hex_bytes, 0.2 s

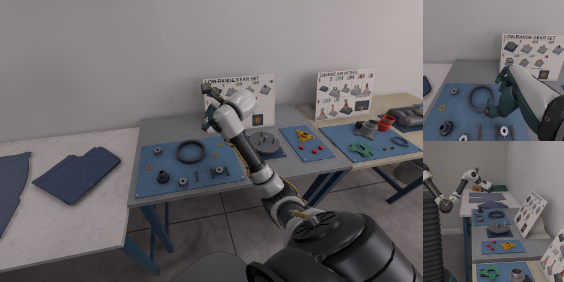R -30 403 524, -56 83 7, 10 -1 99, 26, tips 16 18 107, 16 75 108, 6 43 74, -10 40 66, -21 39 59. Base. Head -33 43. Camera 640, 0 69 72, 100 0 0

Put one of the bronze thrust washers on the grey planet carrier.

8AF7C39E89687165CDC2B7FD8197FF7FF7EE7F5800800800800800800800800800800800800800800
